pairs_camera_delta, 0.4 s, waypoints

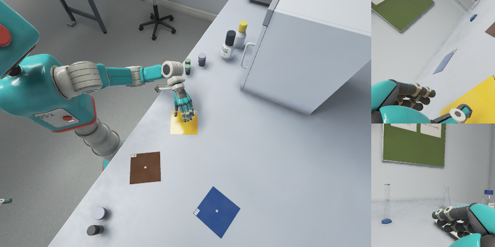R -445 221 439, 90 24 37, 16 61 -78, 63, tips 10 -8 81, 14 69 82, 3 70 83, -8 70 80, -19 69 68. L -11 -31 666, 12 82 56, -34 -50 80, 35, tips 33 -21 79, 14 -66 83, 3 -67 83, -8 -67 80, -18 -66 69. Camera 606, -2 -47 -88

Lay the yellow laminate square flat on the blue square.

R: position x=+0 y=+0 z=+0 rotation rx=+0.0 ry=+0.0 rz=+0.0 | L: position x=+0 y=+0 z=+0 grip=-34 thumb thumb_x=-5 thumb_y=-34 thumb_z=-24 index index_x=+0 index_y=+0 index_z=+0 middle middle_x=+0 middle_y=+0 middle_z=+0 ring ring_x=+0 ring_y=+1 ring_z=+0 little little_x=+0 little_y=+0 little_z=+0
